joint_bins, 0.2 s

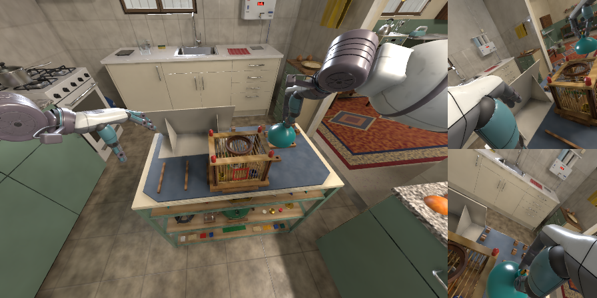R joints 104 78 -67 134 60 -87 70, 593 -348 313, 0 0 -100, 96 -29 0, 2, tips 21 44 153, 24 76 155, 9 56 78. L joints 121 71 -97 123 90 -35 11, 646 181 279, 8 -28 -96, -72 65 -25, 119, tips 21 14 152, 30 -129 154, 5 -130 155. Torso joints 450. Base. Head -14 46. Camera 209 -19 628, 68 -16 -72, -24 -97 0

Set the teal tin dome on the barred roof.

134 106 133 127 130 107 139 0 128 128 128 128 128 128 128 128 128 128 128 128 128 128 128 128 255 128 128 128 128 128 128 128 128 128 128 128 128 128 128 128
